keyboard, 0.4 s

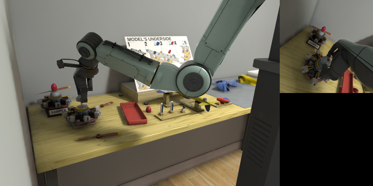R -228 299 802, -1 100 1, -40 -1 92, 20, tips 23 29 129, 23 82 131, 8 54 76, -14 51 67. Camera 1196, 1 31 95, 100 -2 0

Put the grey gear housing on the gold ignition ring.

> f10 x15
